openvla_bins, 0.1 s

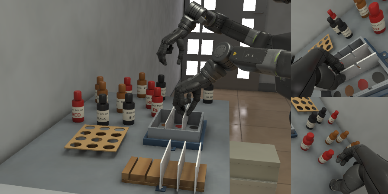R 106 -143 1529, -2 97 26, -96 6 -29, 44, tips 15 17 124, 23 76 125, 6 76 125, -10 40 66, -21 39 60. L 130 48 1218, -8 96 28, 98 12 -14, 0, tips 16 -38 124, 24 -51 125, 6 -52 124, -10 -43 56, -22 -42 51. Base. Camera 1243, 2 -97 -26

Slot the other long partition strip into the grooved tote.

128 128 128 128 128 128 117 128 128 128 128 128 128 128 128 128 128 128 128 128 128 128 127 132 129 128 128 128 0 128 128 128 128 128 128 128 128 128 128 128 128 128 128 128 128 128 128
